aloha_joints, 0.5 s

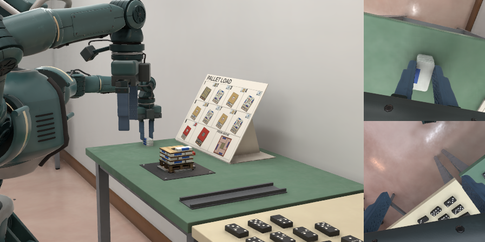R joints 147 50 -115 111 -51 98 -124, 353 -221 272, 0 0 -100, 0 100 0, 110. L joints 85 95 -89 62 -88 87 85, 280 722 33, 0 0 -100, 88 47 0, 26. Torso joints 300. Base. Camera 508 -1239 456, -5 98 -18, 100 5 0
[1.484, 1.664, -1.551, 1.081, -1.534, 1.517, 1.477, 0.23, 2.560, 0.878, -2.007, 1.941, -0.889, 1.705, -2.171, 1.00, 0.300, 0.000, 0.000, 0.000]

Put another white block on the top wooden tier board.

[1.497, 1.668, -1.516, 1.089, -1.557, 1.559, 1.474, 0.14, 2.560, 0.879, -2.007, 1.941, -0.889, 1.705, -2.171, 1.00, 0.300, 0.000, 0.000, 0.000]
